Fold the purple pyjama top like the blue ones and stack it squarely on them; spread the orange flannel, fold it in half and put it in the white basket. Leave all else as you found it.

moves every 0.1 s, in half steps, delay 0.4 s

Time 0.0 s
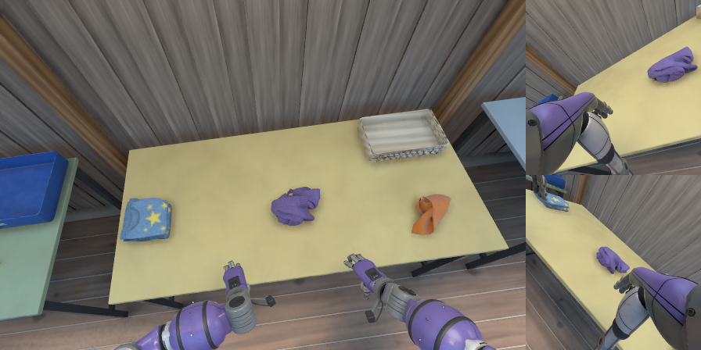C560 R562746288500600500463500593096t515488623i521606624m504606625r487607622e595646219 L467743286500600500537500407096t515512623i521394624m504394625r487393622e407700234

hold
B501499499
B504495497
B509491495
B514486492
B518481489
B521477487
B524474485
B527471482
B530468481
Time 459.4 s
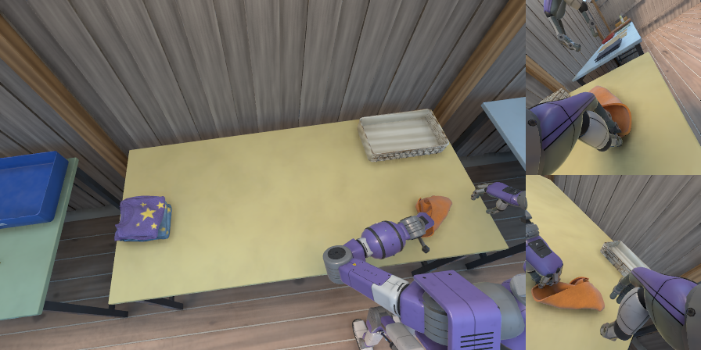C560 R686746352500600500456500590047t515516625i521578626m504578625r488578622e763699292 L641785341506600504415508448000t516463625i521450626m504446626r488453621e548736298

L501474507504498493500
L503474506504496493500
L501472507504496493500
L501472507504498493500
L503474506504498493500
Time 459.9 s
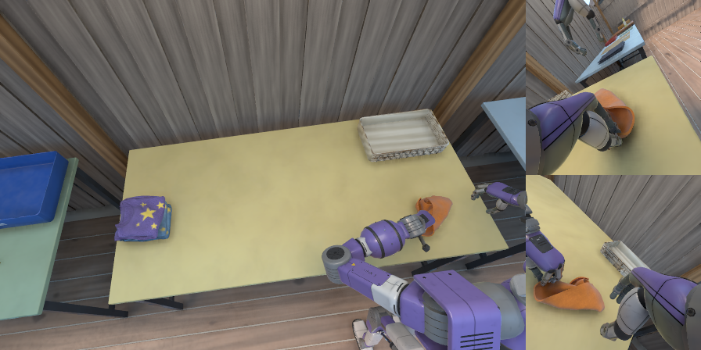C560 R686746352500600500456500590047t515516625i521578626m504578625r488578622e763699292 L641781342509599506416511447000t515462625i521449626m504446626r488453621e547735298

L501474507503496494500
L501472507504496493500
L497462511507496490500
L493452518509496489500
L491444520510496487500e482482498
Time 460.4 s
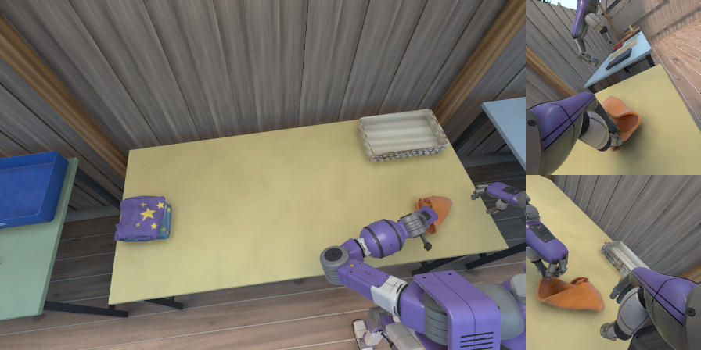C560 R686746352500600500456500590047t515516625i521578626m504578625r488578622e763699292 L642774344516598510418519445000t515462625i521449626m504446626r488453621e545735297

L493442521512494486500e482482498
L493442521512494486500
L491444520512494486500
L491444520512494486500
L493446521512496486500
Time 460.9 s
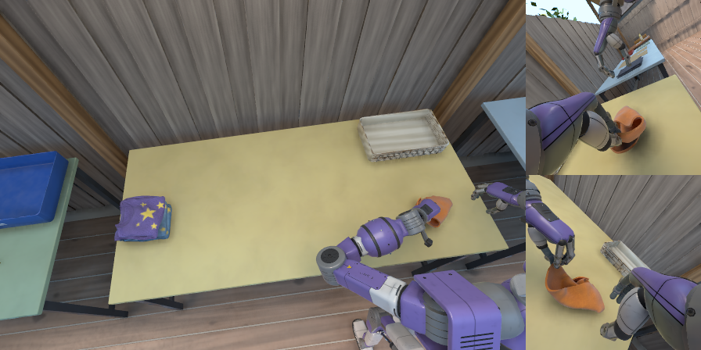C560 R686746352500600500456500590047t515516625i521578626m504578625r488578622e763699292 L640762348525595518423531444000t515462625i521449626m504446626r488453621e542732297

L491444522512496486500
L491446520510494485500
L491444520510494485500
L491444520512494486500
L486442517512494489500
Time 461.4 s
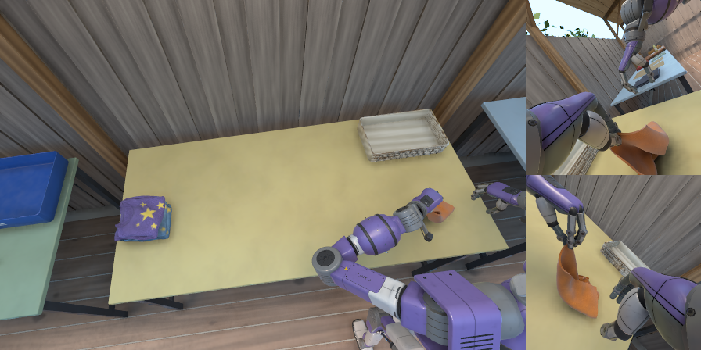C560 R686746352500600500456500590047t515516625i521578626m504578625r488578622e763699292 L639746354536589530431546445000t515461625i521450626m504446626r488453621e538729295

L479444512510496490500
L473442509510496490500
L473442509509496489500
L474440511509494489500
L476442509512494489500
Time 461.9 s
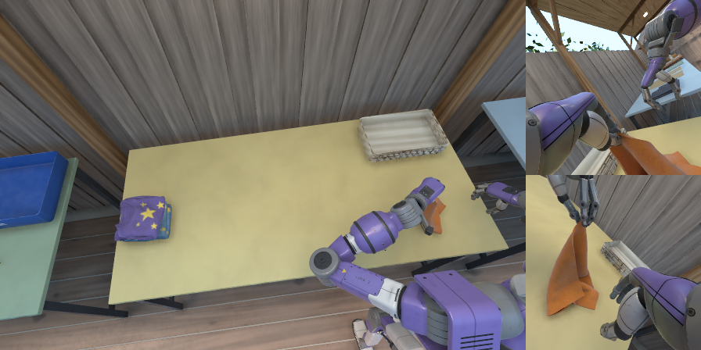C560 R686746352500600500456500590047t515516625i521578626m504578625r488578622e763699292 L636730360544580540440560446000t515461625i521450626m504446626r488453621e536727294

L476444509510496490500
L476442509510496490500
L476442509510496490500
L476446509510496490500e489480494
L484468507e490486496
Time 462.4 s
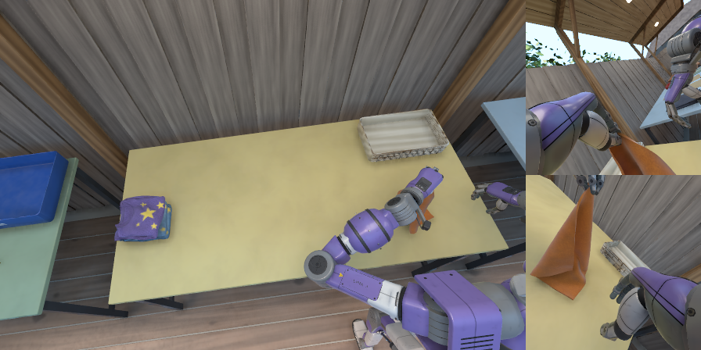C560 R686746352500600500456500590047t515516625i521578626m504578625r488578622e763699292 L628713363550571550450571450000t515461625i521450626m504446626r488453621e531721291

L494488503503498497500e496494499
hold
hold
hold
hold
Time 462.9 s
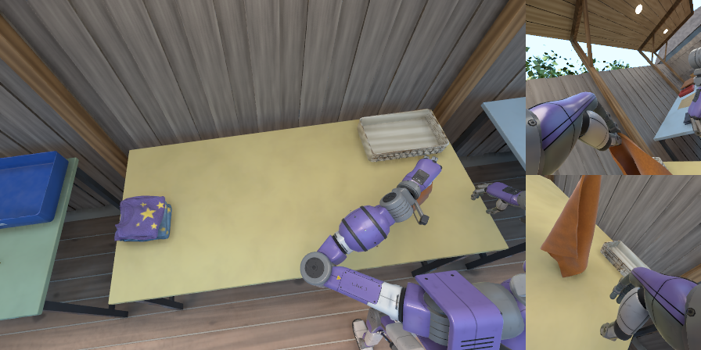C560 R686746352500600500456500590047t515516625i521578626m504578625r488578622e763699292 L624702365553564555455577454000t515461625i521450626m504446626r488453621e528717290

hold
hold
hold
hold
hold
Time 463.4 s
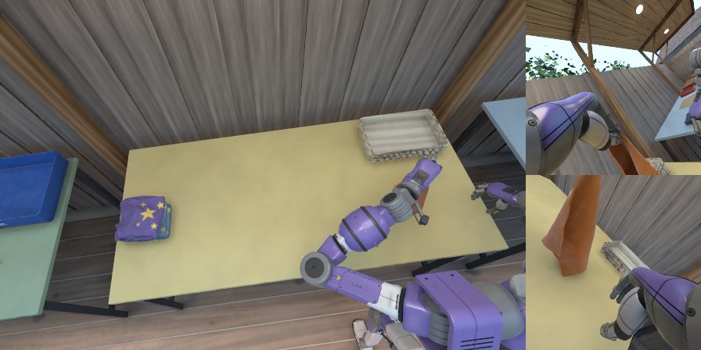C560 R686746352500600500456500590047t515516625i521578626m504578625r488578622e763699292 L624702365553564556456577454000t515461625i521450626m504446626r488453621e528717290

hold
hold
hold
hold
hold
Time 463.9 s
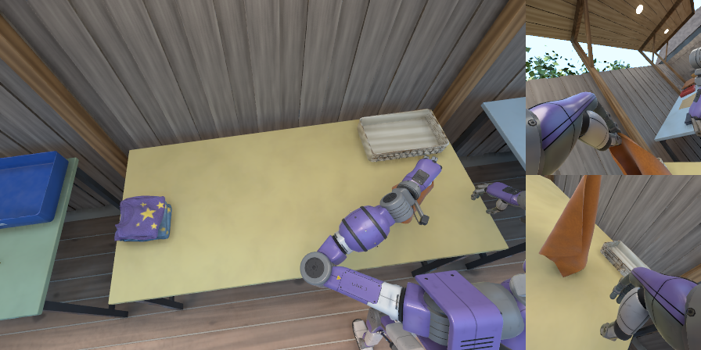C560 R686746352500600500456500590047t515516625i521578626m504578625r488578622e763699292 L624702365553564556456577454000t515461625i521450626m504446626r488453621e528717290

hold
hold
hold
hold
hold
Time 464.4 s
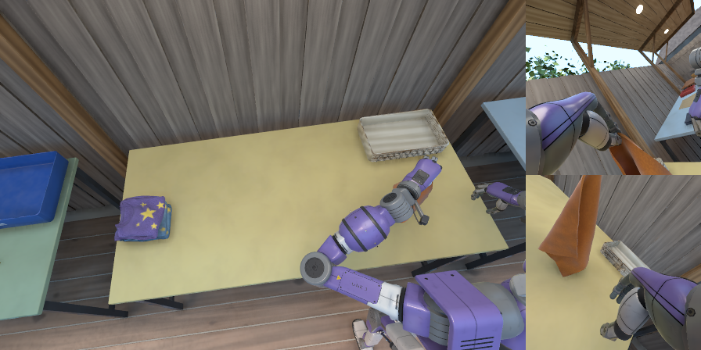C560 R686746352500600500456500590047t515516625i521578626m504578625r488578622e763699292 L624702365553564556456577454000t515461625i521450626m504446626r488453621e528717290

hold
hold
hold
hold
hold
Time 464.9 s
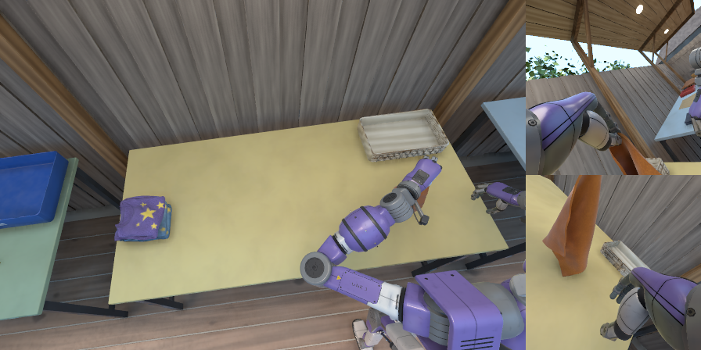C560 R686746352500600500456500590047t515516625i521578626m504578625r488578622e763699292 L624702365553564556456577454000t515461625i521450626m504446626r488453621e528717290

hold
hold
hold
hold
hold
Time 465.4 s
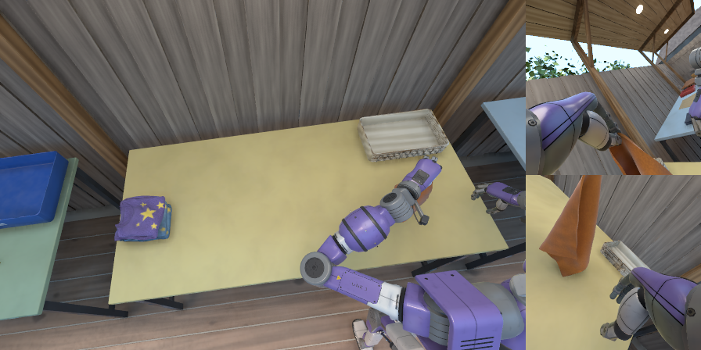C560 R686746352500600500456500590047t515516625i521578626m504578625r488578622e763699292 L624702365553564556456577454000t515461625i521450626m504446626r488453621e528717290

hold
hold
hold
hold
hold
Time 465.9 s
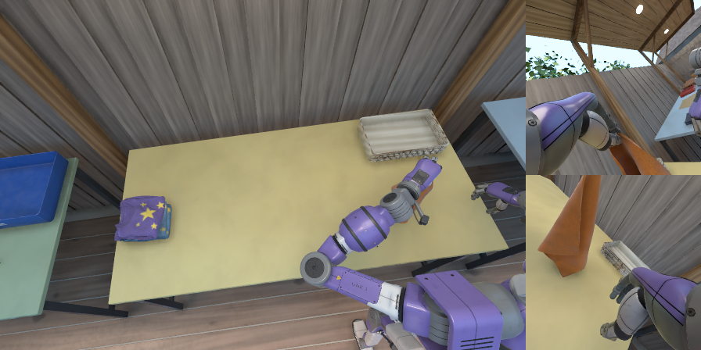C560 R686746352500600500456500590047t515516625i521578626m504578625r488578622e763699292 L624702365553564556456577454000t515461625i521450626m504446626r488453621e528717290

hold
hold
hold
hold
hold
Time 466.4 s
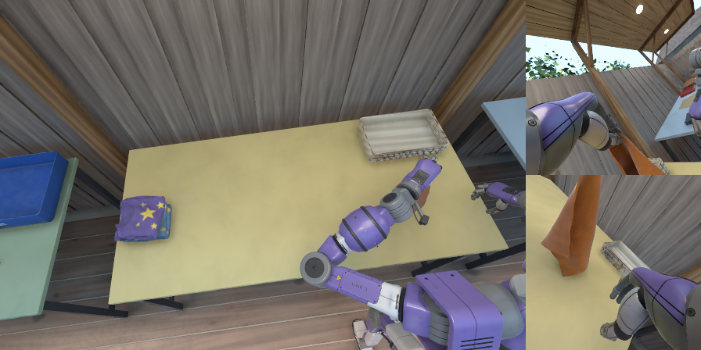C560 R686746352500600500456500590047t515516625i521578626m504578625r488578622e763699292 L624702365553564556456577454000t515461625i521450626m504446626r488453621e528717290

hold
hold
hold
hold
hold
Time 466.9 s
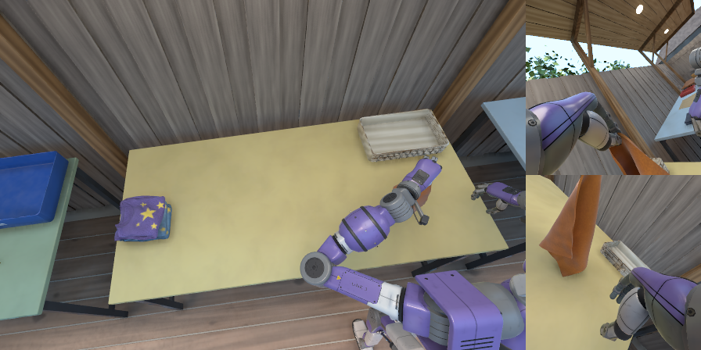C560 R686746352500600500456500590047t515516625i521578626m504578625r488578622e763699292 L624702365553564556456577454000t516461625i521450626m504446626r488453621e528717290

hold
hold
hold
hold
hold
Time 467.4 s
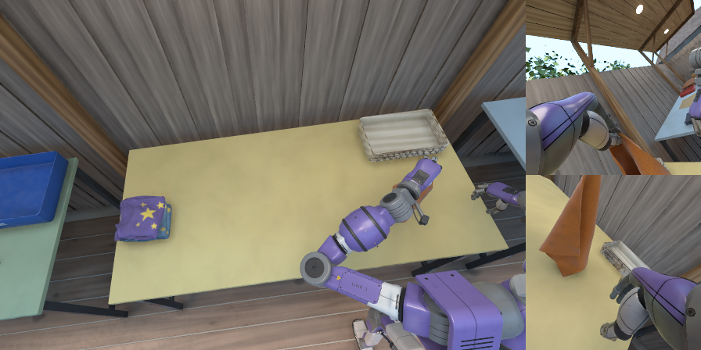C560 R686746352500600500456500590047t515516625i521578626m504578625r488578622e763699292 L624702365553564556456577454000t516461625i521450626m504446626r488453621e528717290

hold
hold
hold
hold
hold
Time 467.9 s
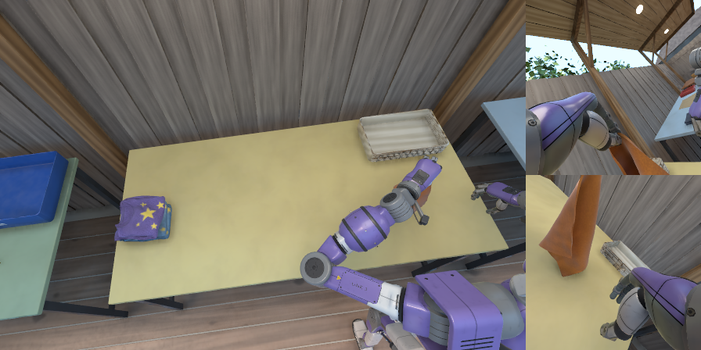C560 R686746352500600500456500590047t515516625i521578626m504578625r488578622e763699292 L624702365553564556456577454000t516461625i521450626m504447626r488453621e528717290

hold
hold
hold
hold
hold
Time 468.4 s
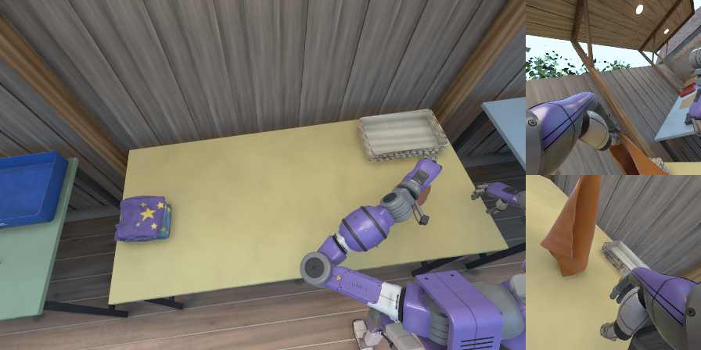C560 R686746352500600500456500590047t515516625i521578626m504578625r488578622e763699292 L624702365553564556456577454000t516461625i521450626m504447626r488453621e528717290

hold
hold
hold
hold
hold
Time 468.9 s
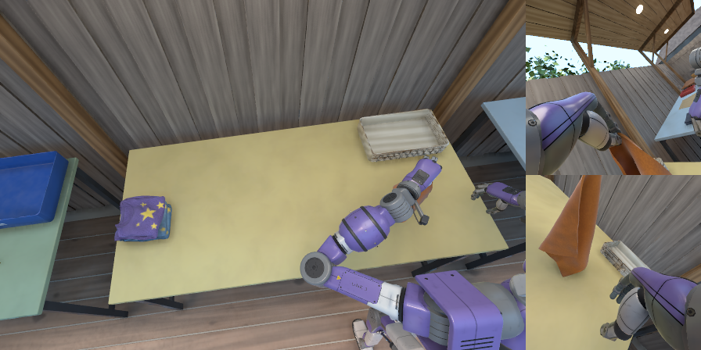C560 R686746352500600500456500590047t515516625i521578626m504578625r488578622e763699292 L624702365553564556456577454000t516461625i521450626m504447626r488453621e528717290

hold
hold
hold
hold
hold
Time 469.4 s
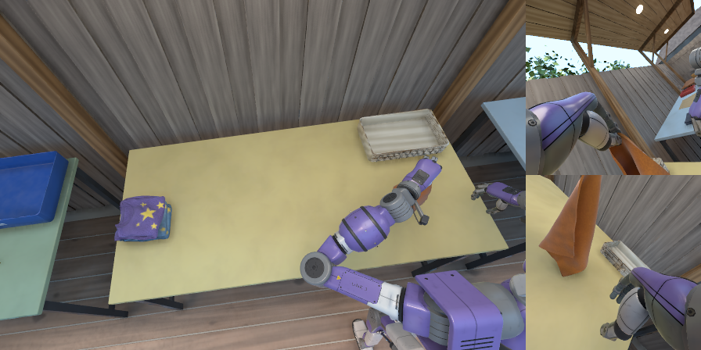C560 R686746352500600500456500590047t515516625i521578626m504578625r488578622e763699292 L624702365553564556456577454000t516461625i521450626m504447626r488453621e528717290

hold
hold
hold
hold
hold
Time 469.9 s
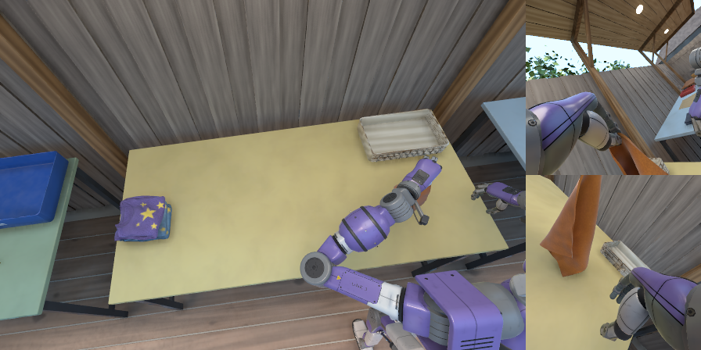C560 R686746352500600500456500590047t515516625i521578626m504578625r488578622e763699292 L624702365553564556456577454000t516461625i521450626m504447626r488453621e528717290

hold
hold
hold
hold
hold
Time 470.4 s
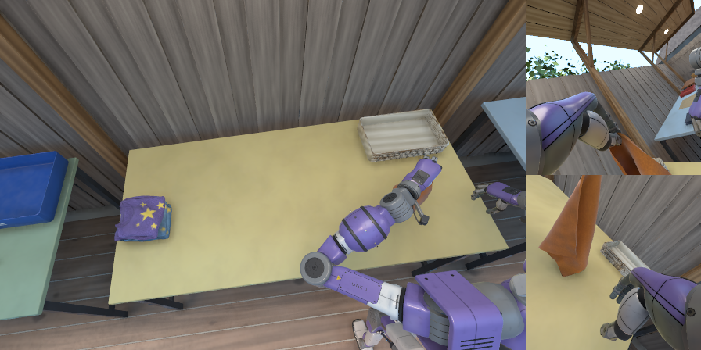C560 R686746352500600500456500590047t515516625i521578626m504578625r488578622e763699292 L624702365553564556456577454000t516461625i521450626m504447626r488453621e528717290

hold
hold
hold
hold
hold
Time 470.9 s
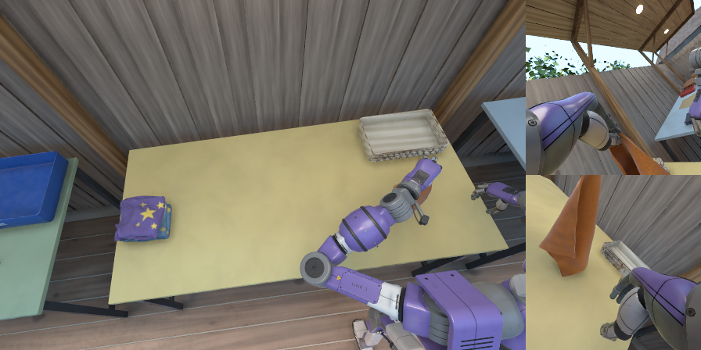C560 R686746352500600500456500590047t515516625i521578626m504578625r488578622e763699292 L624702365553564556456577454000t516461625i521450626m504447626r488453621e528717290

hold
R496500507496500510500t500505500i500496500m500497500r500496500 L500496500
R490500513490500521500i500494500m500495500r500495500 L500492500501502499500
R488502517487498524500i500495500 L500488500
R488502517487498524500t500507499i500497499m500499500 L500490500501502499500
R488500517487500524500t500501500m500499500 L499490501501502499500
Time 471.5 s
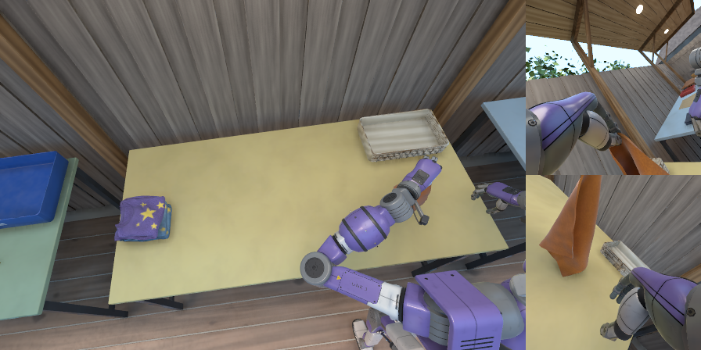C560 R686746352497600499456500590046t515517625i521577626m504577625r488577622e763699292 L624701365553564556456577454000t516461625i521450626m504447626r488453621e528717290

R488500517488500525500 L499490501501502499500
R488502517488500525500i500501500 L500490500501502499500
R488502517488500525500i500501501 L500490500501502499500
R488500517487500524500 L500490500501502499500
R488502517487500524500 L499488499501502499500
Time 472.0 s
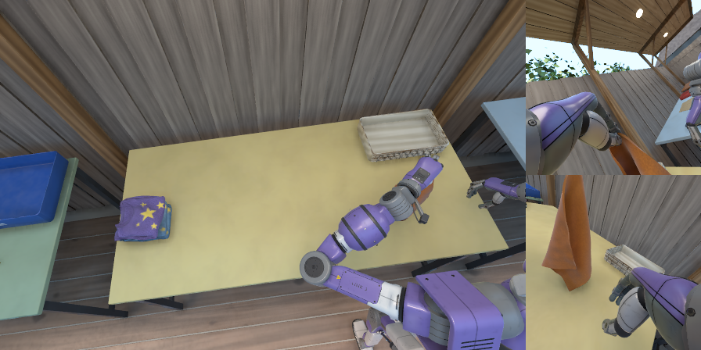C560 R682746356477597487455501589034t515523624i521572625m504573625r488573622e762700292 L624699365555563556456578456000t516461625i521450626m504447626r488453621e528715291

R487502515488498525500 L499490499500502497500
R488502514488498525500 L500490500500502497500
R488504514487500524500 L500490500501502499500
R488504517488500522500 L500488500501502499500
R487504515488500522500 L500490500501502499500
